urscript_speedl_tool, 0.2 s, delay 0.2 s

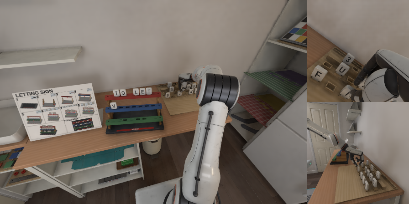R 230 588 826, -4 98 17, -24 -17 96, 3, tips 21 49 177, 22 83 179, 9 62 105, -14 57 94, -30 56 84. Base. Camera 678, 0 66 75, 100 0 0

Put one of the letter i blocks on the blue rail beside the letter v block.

speedl(in_tool([0.000, -0.009, 0.022, 0.00, 0.00, 0.00]), a=5)
rq_move(255)
set_thumb([0.000, 0.004, -0.004])
set_index([-0.003, -0.007, -0.007])
set_middle([0.000, 0.000, -0.005])
set_ring([0.000, 0.000, 0.000])
set_little([0.000, 0.000, 0.000])
set_base([0.000, 0.000, 0.00])
